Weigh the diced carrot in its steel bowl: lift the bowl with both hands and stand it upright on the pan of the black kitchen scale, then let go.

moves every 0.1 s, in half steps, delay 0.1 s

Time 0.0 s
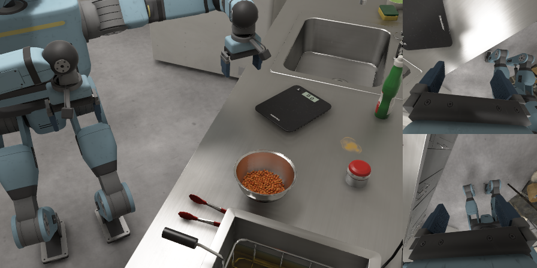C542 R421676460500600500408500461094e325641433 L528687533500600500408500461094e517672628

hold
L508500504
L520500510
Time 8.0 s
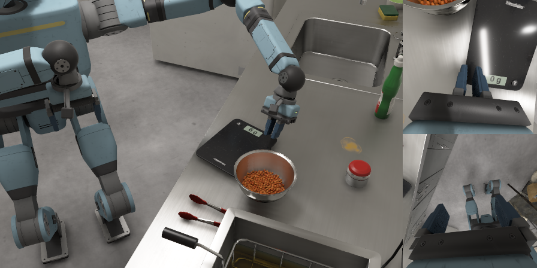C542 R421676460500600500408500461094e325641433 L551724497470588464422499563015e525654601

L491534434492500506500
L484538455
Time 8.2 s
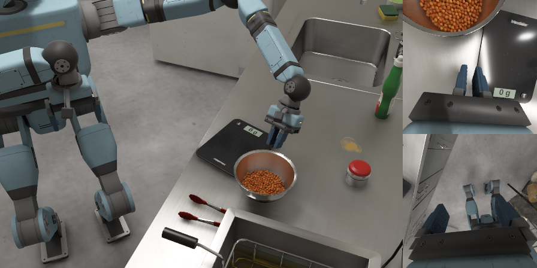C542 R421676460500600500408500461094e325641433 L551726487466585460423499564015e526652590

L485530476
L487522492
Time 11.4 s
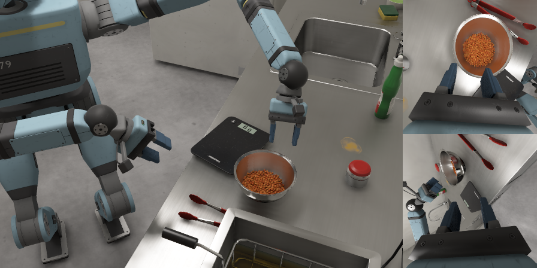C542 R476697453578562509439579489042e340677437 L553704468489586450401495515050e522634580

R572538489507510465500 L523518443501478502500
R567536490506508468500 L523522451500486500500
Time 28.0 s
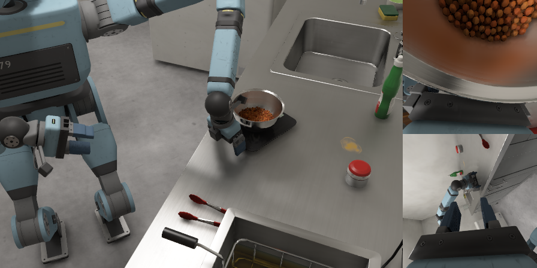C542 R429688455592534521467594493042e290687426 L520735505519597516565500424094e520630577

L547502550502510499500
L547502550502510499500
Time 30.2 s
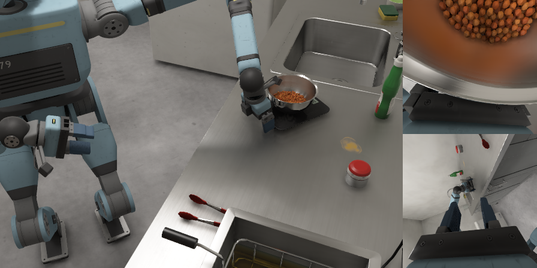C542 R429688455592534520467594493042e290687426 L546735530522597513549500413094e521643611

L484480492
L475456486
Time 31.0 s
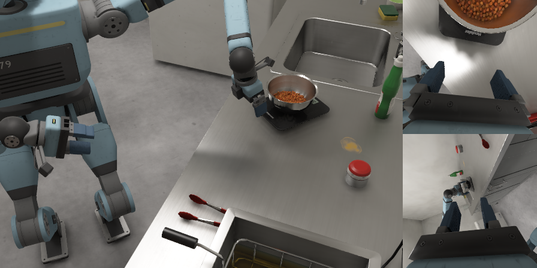C542 R429688455592534520467594493042e290687426 L537713525523597513549500413094e517630611

L476440488
L483460490
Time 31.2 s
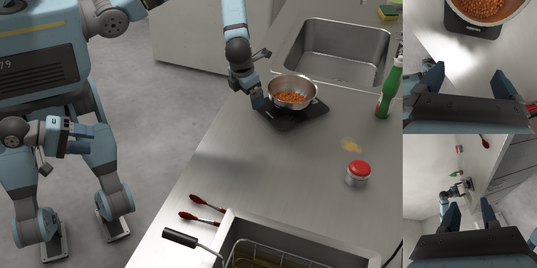C542 R429688455592534520467594493042e290687426 L534704524523597513549500413094e515626611

L490476493
L495490496
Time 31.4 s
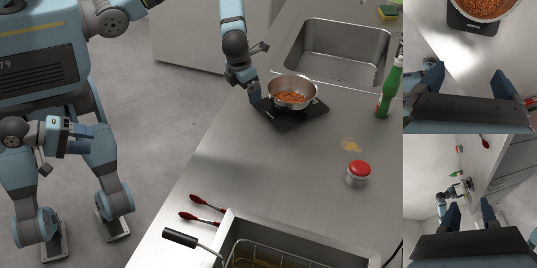C542 R429688455592534520467594493042e290687426 L532699522523597513549500413094e514623611

hold
hold
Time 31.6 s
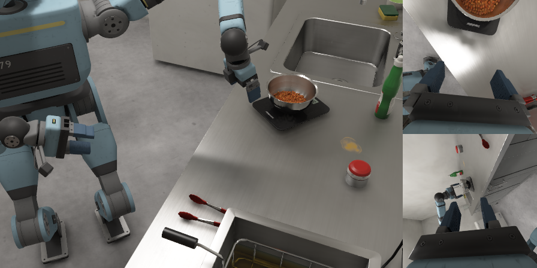C542 R429688455592534520467594493042e290687426 L531698522522597513549500413094e514623611

hold
hold
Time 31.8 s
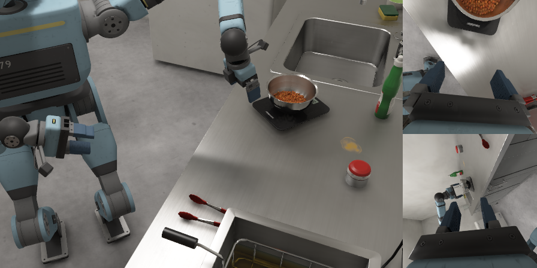C542 R429688455592534520467594493042e290687426 L531698522522597513549500413094e514623611

hold
hold
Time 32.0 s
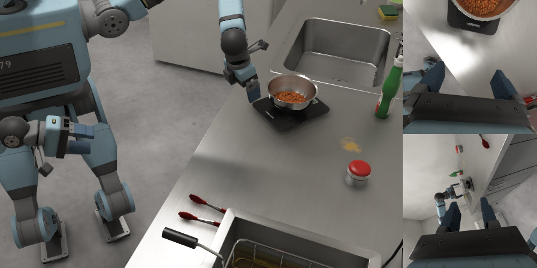C542 R429688455592534520467594493042e290687426 L531698522522597513549500413094e514623611

hold
hold
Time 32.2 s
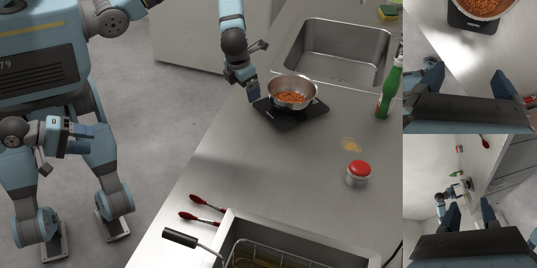C542 R429688455592534520467594493042e290687426 L531698522522597513549500413094e514623611

hold
hold
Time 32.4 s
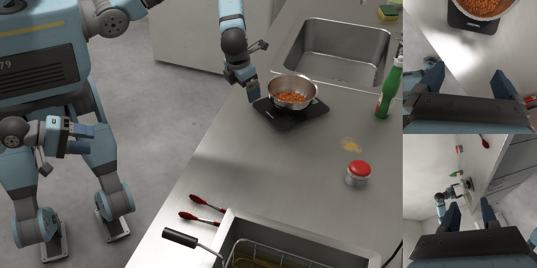C542 R429688455592534520467594493042e290687426 L531698522522597513549500413094e514623611

done
